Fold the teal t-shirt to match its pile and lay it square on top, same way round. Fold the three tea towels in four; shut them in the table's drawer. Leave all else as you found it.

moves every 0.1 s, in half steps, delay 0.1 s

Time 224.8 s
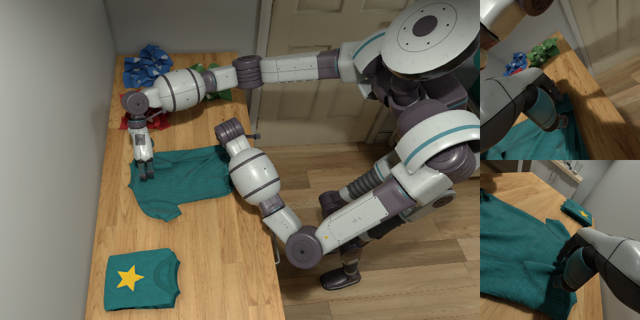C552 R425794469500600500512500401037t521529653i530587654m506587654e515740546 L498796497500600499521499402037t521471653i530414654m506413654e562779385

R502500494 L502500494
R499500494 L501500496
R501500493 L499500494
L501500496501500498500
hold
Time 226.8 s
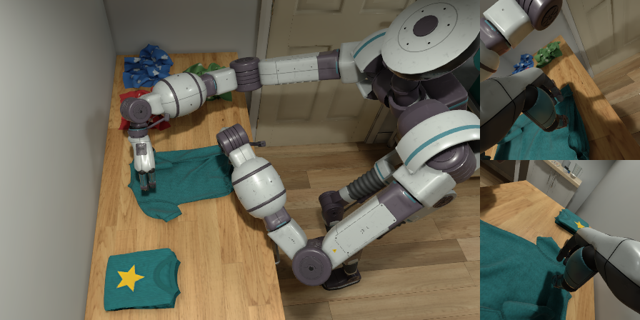C552 R431783448500600500512500401037t521529653i530587654m506587654e513738539 L500782477499600500521501402037t521471653i530414654m506413654e565775370

R522500428e496502466 L504490428
R523500424e499504460 L505490427
R522500425e499502460 L505490427
R523500426e497502459 L505490427
R521500432e500504462 L504490434
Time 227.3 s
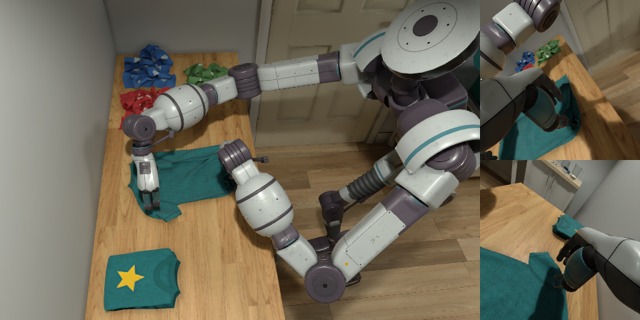C552 R437784429500600500512500401037t521529653i530587654m506587654e512738529 L501780459499600500521501402037t521471653i530414654m506413654e572773357

R514500454e502502476 L503494458
hold
L500500500
hold
R502502501 L499502502t500502500i500498500m500498500
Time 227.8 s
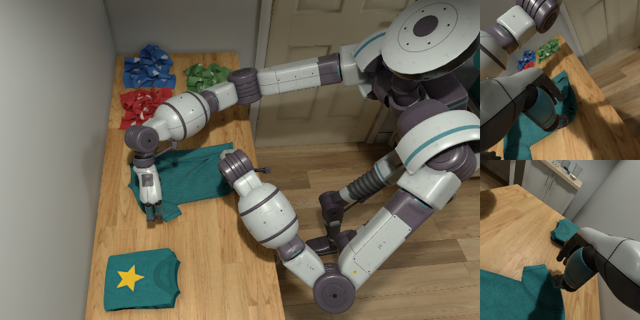C552 R439784420500600500512500401037t521529653i530587654m506587654e512738524 L502779450499600500521501402037t521471653i530414654m506413654e576771351

R512510502499492502500 L500514503t500504500i500496500m500496500
R522518505500484500500 L501526508
R528524507498480499500 L500532513t500502500
R528524507498478499500 L500532516498500499500
R529526508500478500500 L502534514
